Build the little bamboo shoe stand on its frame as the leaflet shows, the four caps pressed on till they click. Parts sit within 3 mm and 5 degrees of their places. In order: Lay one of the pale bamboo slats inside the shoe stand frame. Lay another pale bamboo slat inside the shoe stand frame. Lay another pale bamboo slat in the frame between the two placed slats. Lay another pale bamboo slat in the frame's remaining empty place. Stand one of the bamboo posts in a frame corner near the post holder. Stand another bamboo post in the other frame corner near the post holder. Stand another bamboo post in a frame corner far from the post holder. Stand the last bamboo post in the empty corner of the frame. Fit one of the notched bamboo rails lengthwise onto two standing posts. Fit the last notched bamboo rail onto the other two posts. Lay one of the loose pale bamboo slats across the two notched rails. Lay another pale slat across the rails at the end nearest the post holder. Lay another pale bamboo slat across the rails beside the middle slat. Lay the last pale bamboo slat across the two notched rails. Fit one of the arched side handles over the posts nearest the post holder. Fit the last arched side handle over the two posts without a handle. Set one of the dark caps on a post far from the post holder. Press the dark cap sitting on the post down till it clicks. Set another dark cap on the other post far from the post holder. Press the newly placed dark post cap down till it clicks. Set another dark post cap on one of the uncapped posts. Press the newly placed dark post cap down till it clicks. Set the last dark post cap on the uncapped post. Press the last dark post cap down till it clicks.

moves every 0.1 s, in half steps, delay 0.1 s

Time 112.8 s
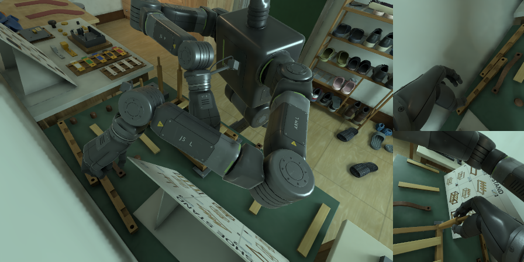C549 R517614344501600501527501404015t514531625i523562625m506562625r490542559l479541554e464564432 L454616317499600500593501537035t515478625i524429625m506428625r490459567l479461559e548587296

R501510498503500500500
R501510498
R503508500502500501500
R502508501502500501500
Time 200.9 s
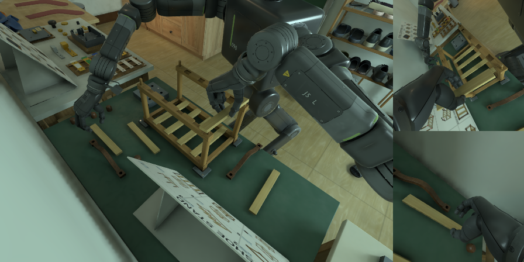C549 R414647380500600500432500427036t515521624i524572625m506572625r490540566l479539560e456568466 L524593355512598486571481432022t515473624i523436626m507436625r490457556l478458551e583571293

L429490591
L433500592497500497500
L435514594495500496500
L439524592
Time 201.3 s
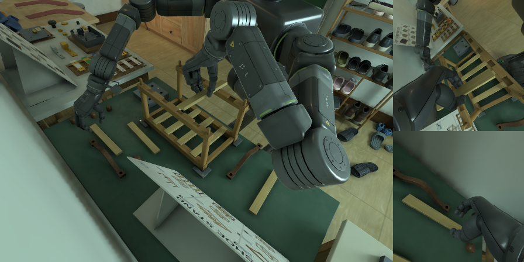C549 R414647380500600500432500427036t515521624i524572625m506572625r490540566l479539560e456568467 L510593373515597483570477433022t515473624i523436626m507436625r490457556l478458551e549572301

L444534588496500499500
L451538579497500497500
L463536565
L474530548
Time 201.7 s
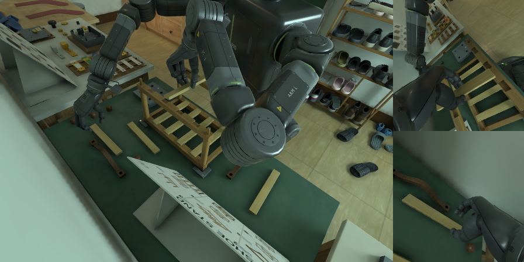C549 R414647381500600500432500427036t515521624i524572625m506572625r490540566l479539560e456568467 L500600389517596480570474434022t515473624i523436626m507436625r490457556l478458551e530574313

L485520531
L491512518499500502500
L497504507
hold
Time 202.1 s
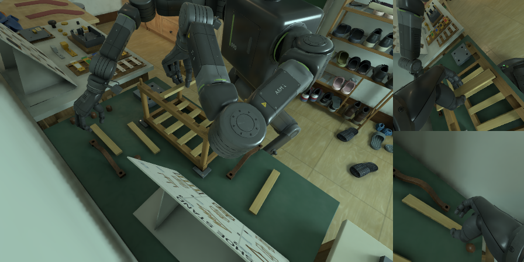C549 R414647380500600500432500427036t515521624i524572625m506572625r490540566l479539560e456568467 L497603394517596480570474434022t515473624i523436626m507436625r490457556l478458551e527576316

hold
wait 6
L504498501
hold
hold
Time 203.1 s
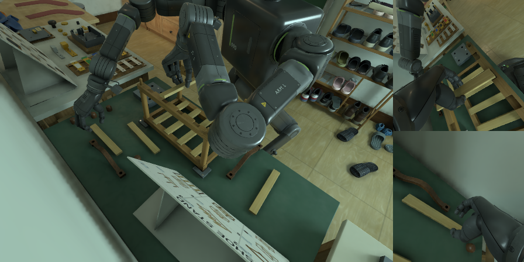C549 R414647380500600500432500427036t515521624i524572625m506572625r490540566l479539560e456568467 L497603394517596480570474434022t515473624i523436626m507436625r490457556l478458551e527576316

L503498500
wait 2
L503504500503502497500
L504512498505502497500
L503516497
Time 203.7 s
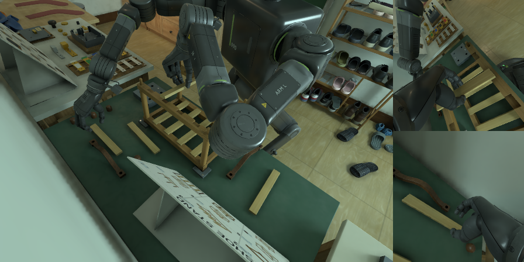C549 R414647381500600500432500427036t515521624i524572625m506572625r490540566l479539560e456568467 L498605393518597481569474433022t515473624i523436626m507436625r490457556l478458551e528577315

L503514500
L505510504
L508506509501500498500
L507502508503500497500
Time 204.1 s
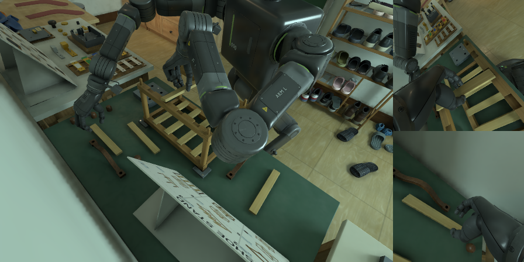C549 R414647380500600500432500427036t515521624i524572625m506572625r490540566l479539560e456568467 L498607394518597482569474432022t515473624i523437626m507437625r490457556l478458551e528579315

L503504503505500497500
L497504500
L493500502505500504500
L496496502508502512500
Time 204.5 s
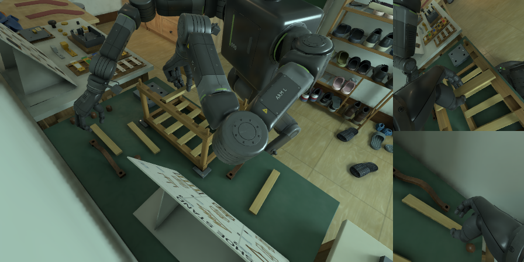C549 R414647380500600500432500427036t515521624i524572625m506572625r490540566l479539560e456568467 L498608394519597485569476432022t515473624i523437626m507437625r490457556l478458551e529581315

L501496498516502518500
L508498493521500522500
L509502492521498522500
L511502493516498515500
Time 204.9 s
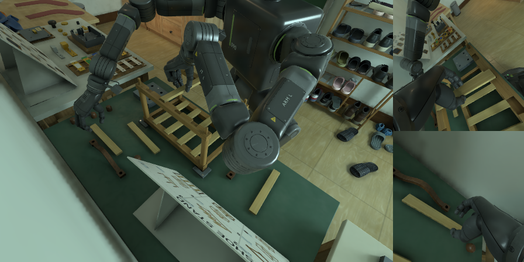C549 R414647380500600500432500427036t515521624i524572625m506572625r490540566l479539560e456568467 L498608394506600497571494430022t515473624i523437626m507437625r490457556l478458551e538586309

L507500495511498509500
L504500498505500504500
hold
hold
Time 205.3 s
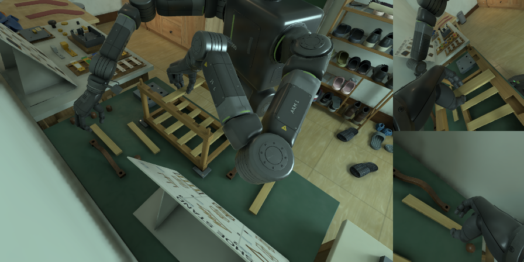C549 R414647380500600500432500427036t515521624i524572625m506572625r490540566l479539560e456568467 L498608393501600502571501430022t515473624i523437626m507437625r490457556l478458551e543588307

R502508501 Lt501493498i500503499m499503499
R503520500 Lt500497500i500501500m500501500
R503530500 Lt500501500i500499500m500499500
R503530500 Lt500502500i500499500
